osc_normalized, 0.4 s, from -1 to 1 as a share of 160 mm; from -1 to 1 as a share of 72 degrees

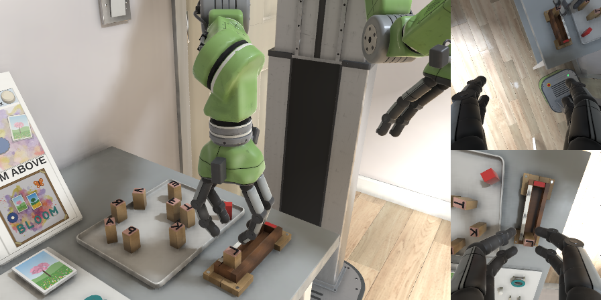R 535 84 83, 0 4 -100, -9 99 4, 30, tips 18 -23 146, 18 23 146, -18 24 146, -18 -23 146. L 364 324 209, 26 -14 -96, -47 -88 0, 126, tips 18 74 147, 18 -74 147, -18 -74 147, -18 74 147. Camera 1004 335 485, -78 -44 -45, -50 87 0

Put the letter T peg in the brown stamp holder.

[-0.143, -0.284, 0.036, 0.063, -0.063, 0.409, 0.46, 0.000, -0.017, 0.005, 0.000, 0.014, 0.007, 0.000, 0.007, 0.008, 0.000, -0.018, 0.007, -0.001, -0.002, 0.001, 0.000, 0.000, 0.000, -1.00, 0.000, 0.000, 0.000, 0.000, 0.000, 0.000, 0.000, 0.000, 0.000, 0.000, 0.000, 0.000]
